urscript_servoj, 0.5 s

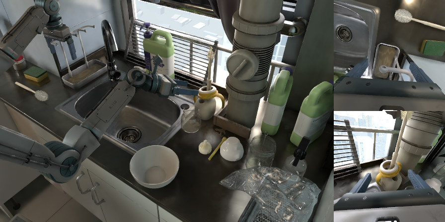R joints 27 11 75 -46 -55 -138, 756 -488 123, 62 -71 -34, -65 -70 28, 98. L joints 47 -17 68 -13 -115 7, 704 78 161, 0 0 -100, 0 100 0, 110. Torso joints 792. Camera -9 -841 744, 65 39 -66, 48 -88 -4
servoj([0.4661, 0.1908, 1.3066, -0.8016, -0.9621, -2.4084]) # right
rq_move(28) # right
servoj([0.8127, -0.2905, 1.1837, -0.2199, -2.0070, 0.1203]) # left
rq_move(0) # left
set_torso([0.792])

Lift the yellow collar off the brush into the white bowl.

servoj([0.5864, 0.2217, 1.0306, -0.8890, -0.8630, -2.2698]) # right
servoj([0.8118, -0.2904, 1.1861, -0.2201, -2.0082, 0.1198]) # left
